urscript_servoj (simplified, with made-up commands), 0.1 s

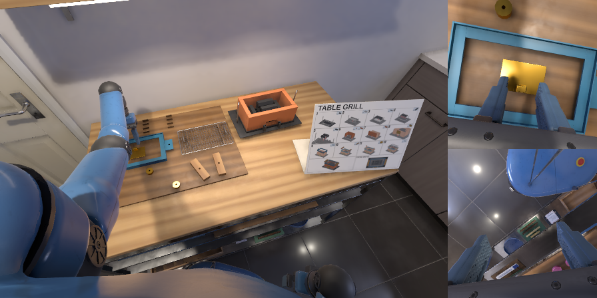R joints -1 -44 143 0 -99 1, 175 -213 870, 0 0 -100, 0 100 0, 94. L joints 35 52 40 -2 -113 -6, 524 532 938, -32 -18 -93, -49 87 0, 41. Torso joints 703. Base. Camera 101 18 1620, 57 14 -81, 24 -97 0
right: servoj([-0.0130, -0.7666, 2.4943, 0.0032, -1.7280, 0.0124])
right: rq_move(0)
left: servoj([0.6052, 0.9079, 0.6954, -0.0341, -1.9795, -0.1001])
left: rq_move(145)
set_torso([0.703])
set_base([0.000, 0.000, 0.0000])

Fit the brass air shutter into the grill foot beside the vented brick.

right: servoj([-0.0151, -0.7671, 2.4948, 0.0028, -1.7280, 0.0144])
left: servoj([0.6065, 0.9129, 0.6657, -0.0369, -1.9634, -0.0941])
set_base([0.000, 0.000, 0.0003])
